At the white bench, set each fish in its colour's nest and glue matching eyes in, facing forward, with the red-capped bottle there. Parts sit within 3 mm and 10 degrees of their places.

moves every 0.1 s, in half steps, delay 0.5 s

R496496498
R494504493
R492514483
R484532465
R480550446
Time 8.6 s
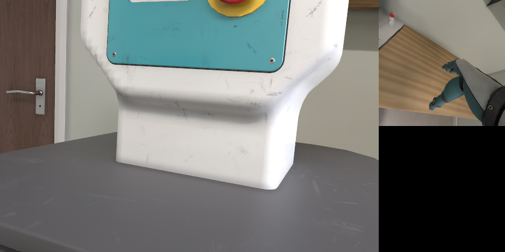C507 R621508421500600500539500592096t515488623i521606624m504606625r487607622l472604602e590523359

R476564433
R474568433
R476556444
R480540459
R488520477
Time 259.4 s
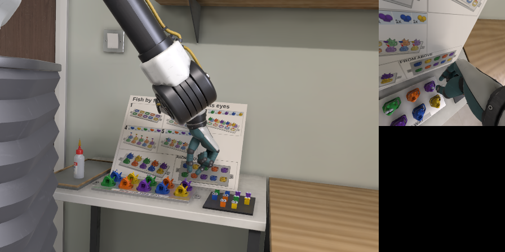C507 R511562502473596490588529537005t515532624i516561625m506544575r490540566l478539560e498501415

R533522484505526483500
R515522491502514490500
R503514499
hold
hold
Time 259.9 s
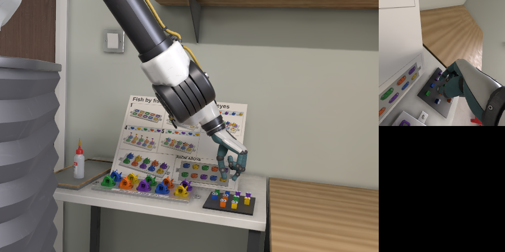C507 R535564494497600497599503490005t515532624i516561625m506544575r490541566l478539560e497502418

hold
R498504499
R498512499
R496514498
R498510499
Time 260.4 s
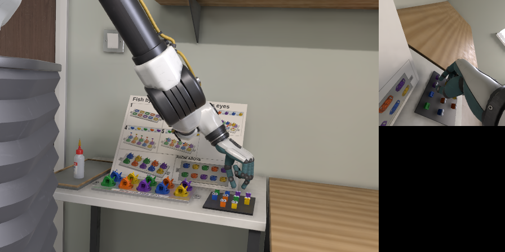C507 R540568492505600499597495478005t515532624i516561625m506544575r490541566l478539560e493503421

R498508499
R498506499
hold
hold
Rt500502500i500499500
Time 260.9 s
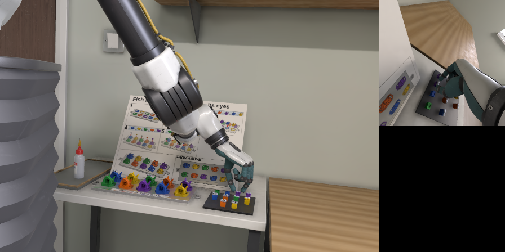C507 R540571492504600499597496478005t515532624i516561625m506544575r490541566l478539560e492504422

Rt500504499i500497499m500500498r500500498l501500499
Rm500500497r500500497l501500498
hold
Rm500500497r500500498l500500498
hold
hold
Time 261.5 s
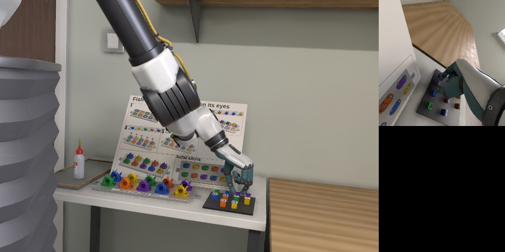C507 R540573492504600499597495478005t515532625i516561625m506544574r490541566l478539559e491504422

R498494499
R498490499
R498484499
R498478499
R498476499
R498476499
R498484499
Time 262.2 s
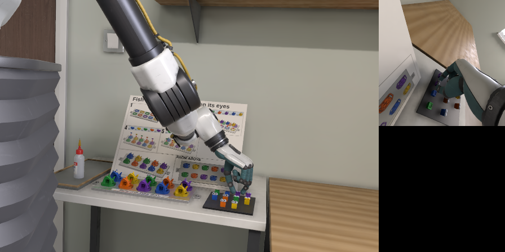C507 R540572492504600499597495478004t515533624i516560625m506544571r490540563l479540557e491504422

R498492499
hold
R498496499
hold
R496496500497496501500
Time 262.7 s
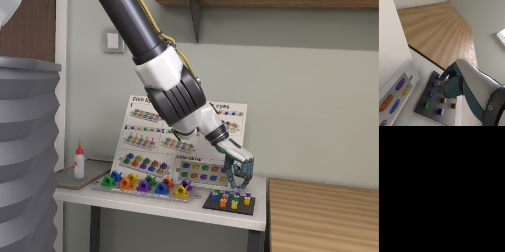C507 R540568492505600499597495478004t515533624i516560625m506544571r490540563l479540557e493503421

R493494501493490506500
R489492506488480512500
R483488508481466518500
R478486510475456522500
R476486511474450526500
R473488512476448527500
R473488512478446526500
R472490510480446526500
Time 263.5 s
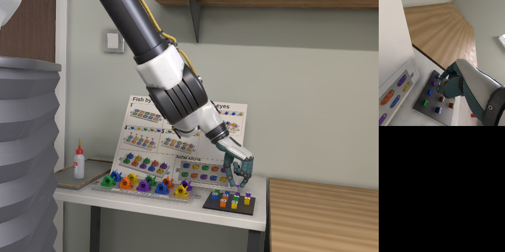C507 R539567492501600495599499485004t515533624i516560625m506544571r490540563l479540557e494503421

R471490507482446527500
R471490507485444526500
R470490509487442525500
R468492508490442524500
R469490506492442523500
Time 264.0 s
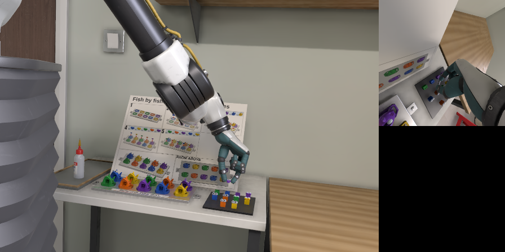C507 R533565495487595471594521526004t515533624i516560625m506544571r490540563l479540557e497500423

R470490505494442524500
R470490505496440524500
R469492506499440523500
R469492506500440522500
R469492506502440520500
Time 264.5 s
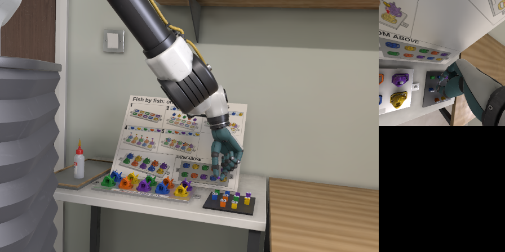C507 R525563496486586451564545562004t515533624i516560625m506544571r490540563l479540557e499497426

R470490505504440521500
R471490503507440520500
R471492503508440521500
R471494503509440519500
R471492503511440520500
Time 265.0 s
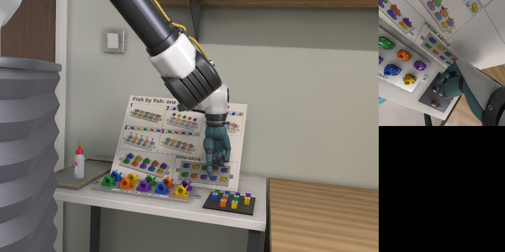C507 R518562498497583444515556581004t515533624i516560625m506544571r490540563l479540557e500495427

R473492502514440519500
R473494502516440518500
R474496500516442518500
R474496500518442519500
R478496500521444518500
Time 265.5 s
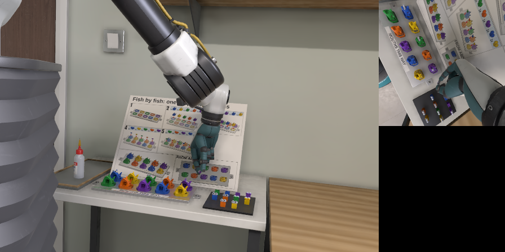C507 R512560499511586451462549578004t515533624i516560625m506544571r490540563l479540557e502494428

R478500500523444516500
R481506498523450516500
R486516498521458513500
R490520498514472508500
R492520499507486505500
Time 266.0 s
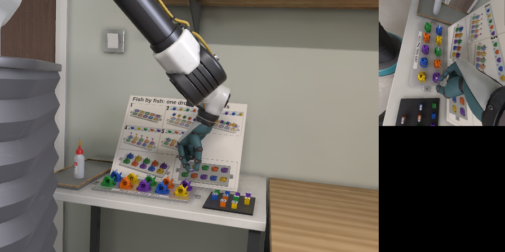C507 R506560500517593468424533556004t515533624i516560625m506544571r490540563l479540557e503493428

R496514498
R498506499500498500500
R498498499
hold
hold
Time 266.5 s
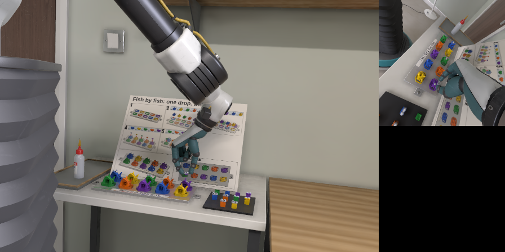C507 R502563501513599493403514522004t515533624i516560625m506544571r490540563l479540557e503493427

R498500495515500495500
R497502492530498491500
R497504488537496490500
R496502490534496493500
R497502492521498496500
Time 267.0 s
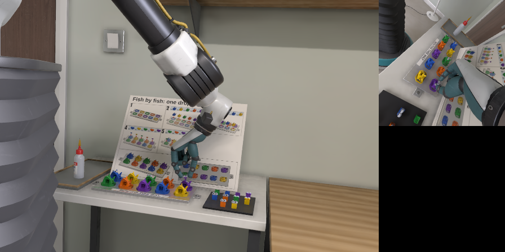C507 R501566502511599496402512518004t515533624i516560625m506544571r490540563l479540557e501494428

R496502498510498498500
R497504501
R497502501500500500500
R496500498
hold
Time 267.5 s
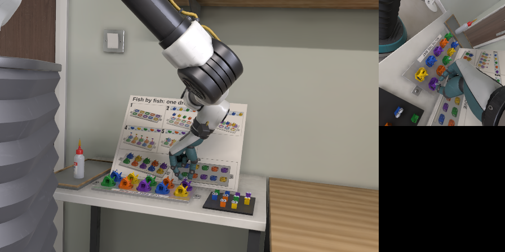C507 R501567501518597519403514519004t515533624i516560625m506544571r490540563l479540557e509491416

R496498498497500503500
R498498499495500507500
R501498503489500511500
R503498503485500515500
R504498506481500518500
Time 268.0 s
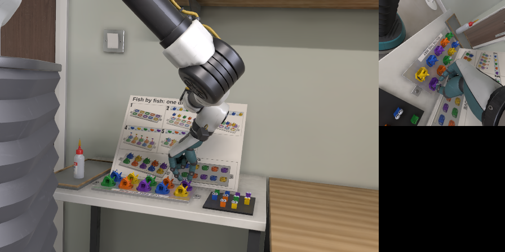C507 R501568501518596521403514519004t515533624i516560625m506544571r490540563l479540557e510491414

R502498505483500519500
R498498504488500512500
R498496499
hold
R499496497500500500500
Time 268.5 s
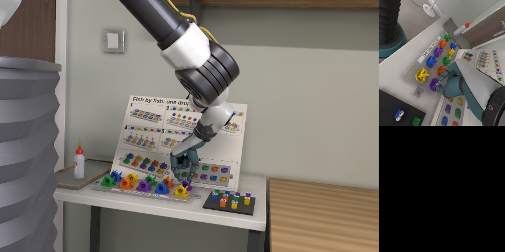C507 R501568501509599513402507518004t515533624i516560625m506544571r490540563l479540557e508491419

hold
hold
hold
hold
hold
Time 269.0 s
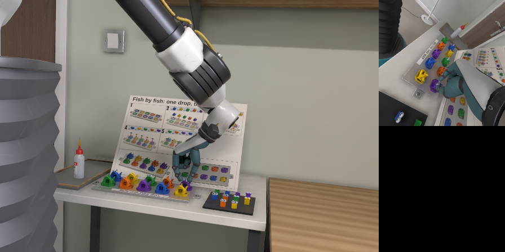C507 R501569501502600506402501518004t515533624i516560625m506544571r490540563l479540557e504492425

hold
R498496499499500502500
R502498501492500508500
R503498503486500513500t501502500i500498500
R499498502489500511500t500501500i500499500
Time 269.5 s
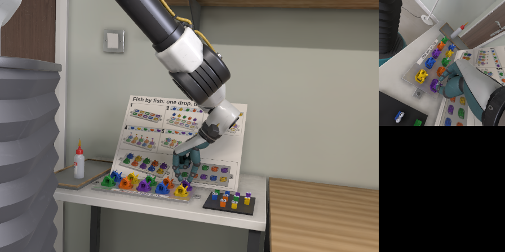C507 R501569501502600506402501518004t515533624i516560625m506544571r490540563l479540557e504492426

R497496501t500499500i500501500
Rt500497500i500503500
Rt500496500i500504500
hold
Rm500500502r500500501l500500501
